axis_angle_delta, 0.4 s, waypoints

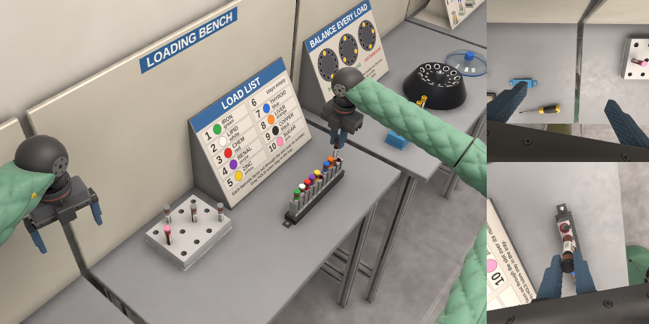R 717 -682 171, 0 0 -100, -98 -18 0, 17. L 733 100 328, 0 0 -100, 0 -100 0, 110. Camera 20 192 1142, 57 -43 -70, -60 -80 0

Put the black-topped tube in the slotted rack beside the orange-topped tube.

right position: -0.1 0.0 -4.5; rotation: 0.02 0.08 -1.00 0.6; gripper: 0.8
left position: 0.0 0.0 0.0; rotation: -0.64 -0.70 -0.31 0.1
